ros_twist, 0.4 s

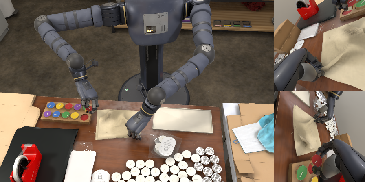R 497 -363 68, 26 -25 -93, 77 64 4, 31, tips 15 24 124, 24 70 125, 6 68 125, -10 43 56, -22 42 51. L 624 -165 17, 0 0 -100, -46 89 0, 0, tips 14 -38 125, 20 -52 126, 4 -51 126, -12 -47 121, -28 -49 109. Base. Camera 1263 -165 1032, -66 2 -76, 10 99 -5

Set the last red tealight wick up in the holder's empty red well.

right_twist: {linear: {x: 0.027, y: -0.065, z: -0.012}, angular: {x: 0.54, y: 0.45, z: -0.13}}
right_gripper: {position: 0.016}
right_thumb: {thumb_x: 0.000, thumb_y: 0.000, thumb_z: 0.000}
right_index: {index_x: 0.000, index_y: 0.000, index_z: 0.000}
right_middle: {middle_x: 0.000, middle_y: 0.000, middle_z: 0.000}
right_ring: {ring_x: 0.000, ring_y: 0.000, ring_z: 0.000}
right_little: {little_x: 0.000, little_y: 0.000, little_z: 0.000}
left_twist: {linear: {x: 0.000, y: 0.000, z: 0.000}, angular: {x: 0.00, y: 0.00, z: 0.00}}
left_gripper: {position: 0.000}
left_thumb: {thumb_x: 0.000, thumb_y: 0.000, thumb_z: 0.000}
left_index: {index_x: 0.000, index_y: 0.000, index_z: 0.000}
left_middle: {middle_x: 0.000, middle_y: 0.000, middle_z: 0.000}
left_ring: {ring_x: 0.000, ring_y: 0.000, ring_z: 0.000}
left_little: {little_x: 0.000, little_y: 0.000, little_z: 0.000}
cmd_vel: {linear: {x: 0.000, y: 0.000}, angular: {z: 0.000}}
